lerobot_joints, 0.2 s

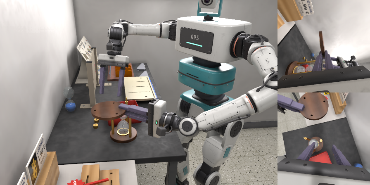R joints 92 34 -85 94 -95 77 22, 553 -96 214, 27 21 -94, 62 -79 0, 74. L joints 80 49 -111 85 -139 -37 128, 595 84 225, 45 -89 0, 0 0 100, 10. Torso joints 390. Base. Camera 977 748 645, -51 -75 -42, -83 56 0
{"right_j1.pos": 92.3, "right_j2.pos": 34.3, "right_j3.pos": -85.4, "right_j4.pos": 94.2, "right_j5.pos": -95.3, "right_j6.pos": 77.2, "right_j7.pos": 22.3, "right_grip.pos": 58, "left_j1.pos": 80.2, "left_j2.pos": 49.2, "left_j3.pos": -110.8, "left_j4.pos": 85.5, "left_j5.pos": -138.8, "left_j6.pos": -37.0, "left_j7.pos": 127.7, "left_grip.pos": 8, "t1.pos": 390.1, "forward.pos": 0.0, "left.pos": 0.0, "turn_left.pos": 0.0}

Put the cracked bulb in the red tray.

{"right_j1.pos": 93.9, "right_j2.pos": 31.4, "right_j3.pos": -87.6, "right_j4.pos": 98.2, "right_j5.pos": -95.7, "right_j6.pos": 76.5, "right_j7.pos": 29.6, "right_grip.pos": 58, "left_j1.pos": 80.5, "left_j2.pos": 49.5, "left_j3.pos": -110.6, "left_j4.pos": 86.0, "left_j5.pos": -138.8, "left_j6.pos": -36.6, "left_j7.pos": 127.7, "left_grip.pos": 1, "t1.pos": 386.9, "forward.pos": 0.0, "left.pos": 0.0, "turn_left.pos": 0.0}
